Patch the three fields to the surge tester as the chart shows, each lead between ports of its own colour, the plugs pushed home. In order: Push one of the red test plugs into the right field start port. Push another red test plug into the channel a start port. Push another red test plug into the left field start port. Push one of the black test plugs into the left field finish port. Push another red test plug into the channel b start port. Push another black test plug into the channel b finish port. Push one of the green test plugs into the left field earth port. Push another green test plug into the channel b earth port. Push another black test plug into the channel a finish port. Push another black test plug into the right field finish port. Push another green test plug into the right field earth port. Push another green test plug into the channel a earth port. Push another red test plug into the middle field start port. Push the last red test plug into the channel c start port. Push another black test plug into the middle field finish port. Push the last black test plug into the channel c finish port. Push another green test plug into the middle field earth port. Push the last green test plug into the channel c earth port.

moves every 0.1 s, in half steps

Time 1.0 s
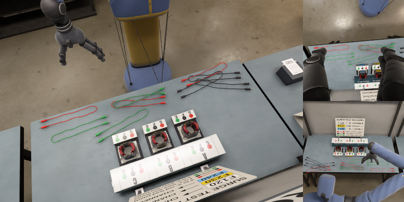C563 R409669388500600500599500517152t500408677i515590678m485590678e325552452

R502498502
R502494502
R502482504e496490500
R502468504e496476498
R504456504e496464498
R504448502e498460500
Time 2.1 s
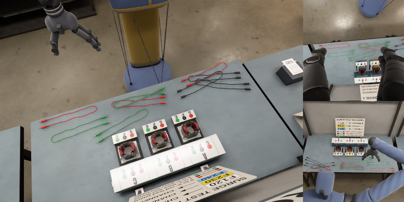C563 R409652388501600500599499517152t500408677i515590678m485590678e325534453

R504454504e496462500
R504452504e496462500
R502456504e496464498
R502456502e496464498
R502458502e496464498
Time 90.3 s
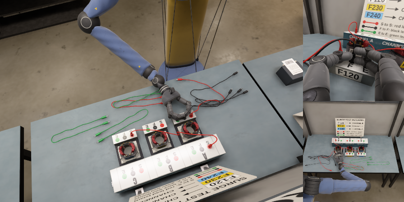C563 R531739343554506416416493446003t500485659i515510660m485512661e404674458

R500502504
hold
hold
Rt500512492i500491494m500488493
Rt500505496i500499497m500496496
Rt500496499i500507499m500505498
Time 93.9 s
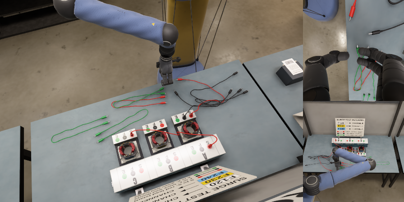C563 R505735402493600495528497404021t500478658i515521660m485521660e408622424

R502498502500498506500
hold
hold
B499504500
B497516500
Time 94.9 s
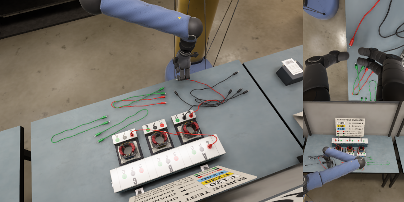C563 R528734410492600495529498404021t500478658i515521660m485521660e432621428

B495529500
B498513500
hold
hold
hold
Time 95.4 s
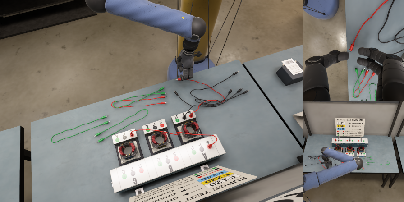C563 R532735411492600495529498404021t500478658i515521660m485521660e438622432

hold
R506496504496512498500e489484507
R498504504494524496500e483472511
R494528502496526498500e494476500
R496552502500522500500e515482483
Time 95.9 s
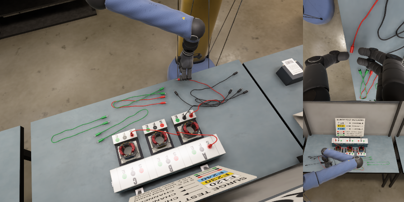C563 R533739412493600494513495401021t500478658i515521660m485521660e439617431

R502548500502514502500e520492480
R504528500502506502500e513496487
R502510502e502498498
Re496498504
hold
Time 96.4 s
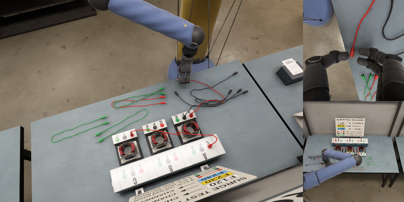C563 R532745412491600495509496400021t500478658i515521660m485521660e443616427

hold
R504512502504502500500t500503500i500497500m500498500
R506526504508504501500t500502499i500499499m500498499
R506526504t500502500i500498500m500498500
R502518502t500501499i500498499m500498499
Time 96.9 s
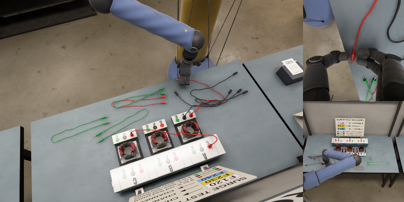C563 R533750412491600499507500400017t500480658i515519660m485519660e444618426

R500512502t500501501i500499501m500499501
R502508504t500502500i500499500m500498500
Rt500499501i500501501m500500501
Rt500500501i500500501
R502498502500500502500t500503500i500497501m500496500
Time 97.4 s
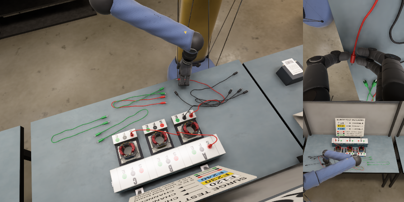C563 R533752412491600499507500400015t500480659i515518659m485518660e444620426

Rt500505500i500496501m500495500
Rt500505500i500496501m500494500
Rt500504500i500496501m500495500
Rt500499500i500496501m500499500
Ri500495500m500500499
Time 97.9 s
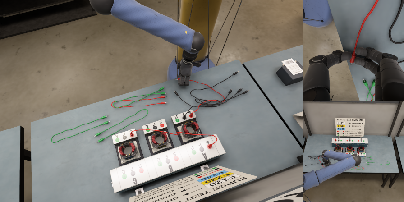C563 R533752412491600499507500400007t500484659i515513660m485513661e445620426

Ri500495500
Ri500495500
Ri500499500
Rt500504498i500499499m500497499
Rt500505498i500499499
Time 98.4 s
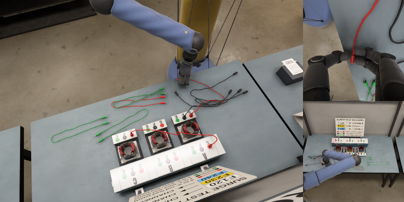C563 R533752412491600499507500400006t500483659i515510660m485513660e445620426

R502492502
R502484502
R502474502
R502466502i500497499m500497499
R502460502e492476503
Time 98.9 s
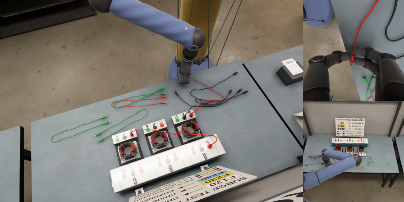C563 R533746412491600499507500400005t500484659i515511660m485512660e444617426

R502460502e492476503
R502474502e494486503
R502490502
hold
hold
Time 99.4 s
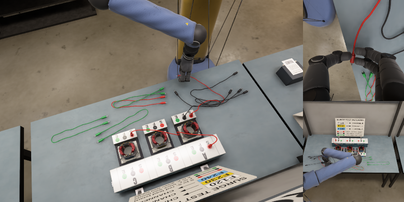C563 R533742412491600499507500400005t500484659i515510660m485512660e444614426

R502466498495508486500
R502434494492518471500
R503416484489524463500
R510412471485526457500e396478620
R516408453484526455500e408478619
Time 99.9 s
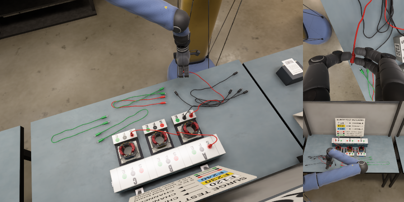C563 R535724406518598489487491401005t500484659i515510660m485512660e424609446

R521402436482524454500e418486614
R525402422480522454500e435488601
R523406414480520456500
R520410405479518460500
R516416401481516464500
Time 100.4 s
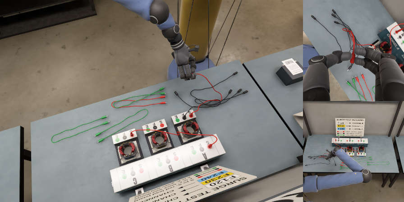C563 R541700383547582467464484408005t500484659i515510660m485512660e411606466

R513422397481514466500
R507430390481512466500
R499442386481514468500e497506508
R492452381483516468500t500505498i500497498m500496498
R484464376482516470500
